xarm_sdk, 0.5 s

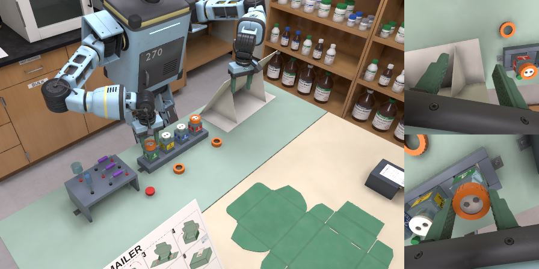R 381 -316 115, -1 0 -100, -28 -96 0, 46. L 502 90 261, 0 0 -100, -36 -93 0, 62. Base. Camera 1244 -887 1044, -53 54 -65, 70 71 2
right.set_servo_cartesian([380.6, -316.1, 114.7, 180.0, 0.7, -16.0])
right.set_gripper_position(358)
left.set_servo_cartesian([501.9, 89.8, 261.3, 179.9, -0.1, -20.9])
left.set_gripper_position(482)
base.move(0.0, 0.0, 0.0)

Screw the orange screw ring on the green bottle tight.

right.set_servo_cartesian([381.2, -316.5, 112.3, 179.8, 0.3, -80.9])
right.set_gripper_position(282)
left.set_servo_cartesian([502.1, 89.6, 261.3, 179.9, -0.1, -20.9])
base.move(0.2, 0.1, 0.0)
